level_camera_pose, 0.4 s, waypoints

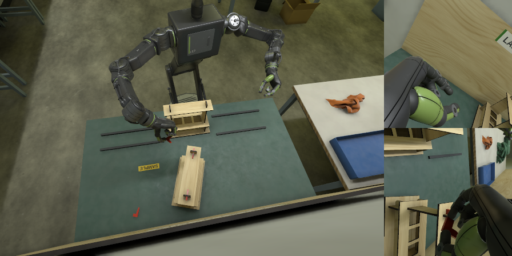R -75 748 316, 20 83 -52, 79 17 59, 10, tips 17 29 107, 18 64 108, 6 44 67, -10 42 59, -21 40 54. L 394 718 569, -69 30 -66, -69 1 72, 7, tips 15 -31 125, 16 -62 125, 6 -44 75, -10 -40 66, -21 -39 60. Base. Camera 1050, 4 89 45, 100 -4 0
R481687329520583448579517559010t500500500i500500500m500500500r500500500l500500500 L598680392431530434431501572007t500500500i500500500m500500500r500500500l500500500 B500500500

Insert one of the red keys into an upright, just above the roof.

R481687329520583448579518559007t500501499i500497499l501499501 Lr500500501l501500500 B435429415
